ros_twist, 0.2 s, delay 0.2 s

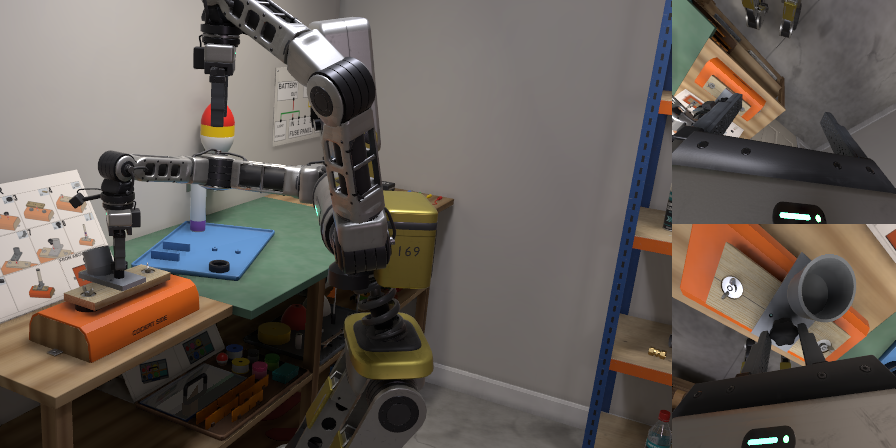R 527 -102 150, -1 0 -100, 24 -97 0, 38. L 307 147 514, 0 0 -100, 0 100 0, 110. Base. Camera 241 1430 696, -11 -95 -28, -99 10 7

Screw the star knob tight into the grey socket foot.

right_twist: {linear: {x: -0.001, y: 0.003, z: 0.000}, angular: {x: -0.02, y: -0.01, z: -2.17}}
right_gripper: {position: 0.000}
left_twist: {linear: {x: 0.000, y: 0.000, z: 0.000}, angular: {x: 0.00, y: 0.00, z: 0.00}}
left_gripper: {position: 0.110}
cmd_vel: {linear: {x: 0.000, y: 0.000}, angular: {z: 0.00}}
